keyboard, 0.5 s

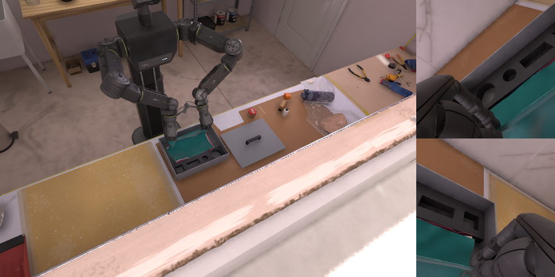R -104 1121 751, 3 100 3, 6 3 -100, 0, tips 12 37 105, 19 41 105, 5 36 105, -11 38 102, -24 40 92. L 51 1122 830, -5 100 1, -50 -3 86, 0, tips 14 -30 106, 19 -42 105, 2 -38 106, -11 -38 102, -24 -40 92. Base. Camera 1248, 6 83 56, 100 -7 0

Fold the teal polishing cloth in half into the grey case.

R> d12 f17 s21 i2 L> d12 f18 s22 i2 j1
